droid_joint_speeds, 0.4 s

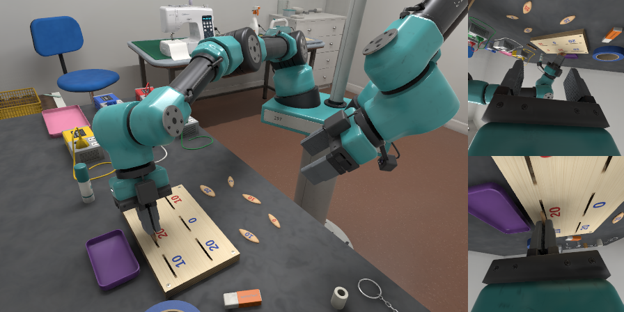R joints -8 78 27 -1 66 -59, 884 -105 54, 15 34 -93, -91 41 1, 3. L joints -5 40 86 32 45 -83, 693 124 185, 19 -68 -71, 92 38 -12, 72. Camera 1169 236 474, -74 -43 -53, -52 85 4

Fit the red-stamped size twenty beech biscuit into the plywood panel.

[0.01, 0.00, 0.03, 0.00, -0.03, 0.00, 1.00, 0.00, 0.00, 0.00, 0.00, 0.00, 0.00, 0.23]
